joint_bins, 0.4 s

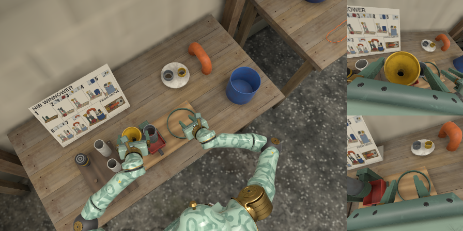R joints 44 56 -42 129 50 -91 -94, 549 -272 178, 77 -1 -64, -3 -100 -2, 44. L joints 87 19 -66 108 70 -99 -96, 588 -16 309, 70 -34 -63, -43 -90 0, 106. Torso joints 254. Base. Camera 222 32 1495, 27 -19 -94, -57 -82 0

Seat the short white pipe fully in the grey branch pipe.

127 90 102 156 115 81 150 129 144 147 134 159 163 100 157 246 128 128 128 128
